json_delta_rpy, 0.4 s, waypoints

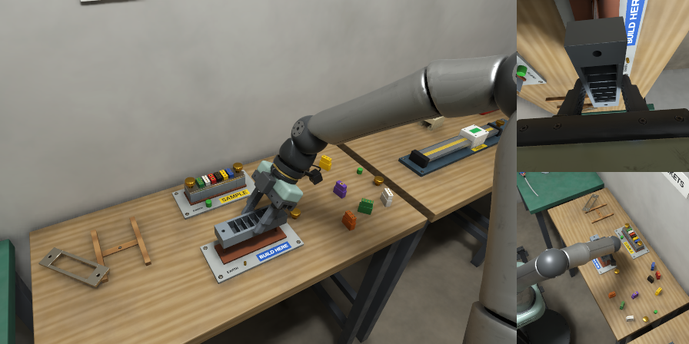R 515 53 86, 0 56 -83, -100 0 0, 47. Camera 83 303 632, 66 -40 -64, -49 -87 3

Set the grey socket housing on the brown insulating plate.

{"arm": {"position": {"x": -0.2, "y": -0.9, "z": -8.4}, "rotation": {"roll": 0.1, "pitch": 0.0, "yaw": 0.0}, "grip": 0.33}}
